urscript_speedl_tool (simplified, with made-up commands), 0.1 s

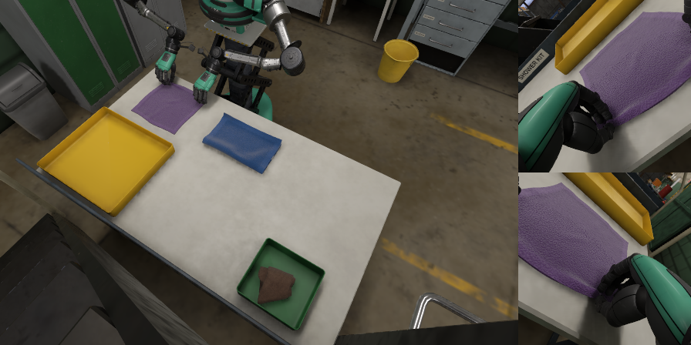R -425 1030 1112, -8 99 -13, -48 -15 -86, 6, tips 16 40 120, 21 60 123, 4 63 124, -13 63 121, -27 65 109. L -258 1030 1004, -10 99 -11, 63 15 76, 5, tips 17 -40 121, 21 -59 123, 4 -62 123, -13 -61 122, -27 -63 109. Base. Camera 1044, 1 86 50, 100 -1 0

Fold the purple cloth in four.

right: speedl(in_tool([0.000, 0.011, 0.002, -0.16, 0.00, -0.01]), a=5)
right: rq_move(251)
right: set_thumb([0.000, 0.000, 0.000])
right: set_index([0.000, 0.000, 0.000])
right: set_middle([0.000, 0.000, 0.000])
right: set_ring([0.000, 0.000, 0.000])
right: set_little([0.000, 0.000, 0.000])
left: speedl(in_tool([0.002, -0.003, 0.003, 0.13, -0.02, 0.02]), a=5)
left: rq_move(255)
left: set_thumb([0.000, 0.000, 0.000])
left: set_index([0.001, 0.010, 0.005])
left: set_middle([0.000, 0.000, 0.000])
left: set_ring([0.000, 0.009, -0.001])
left: set_little([0.000, 0.010, 0.000])
set_base([0.000, 0.000, 0.00])
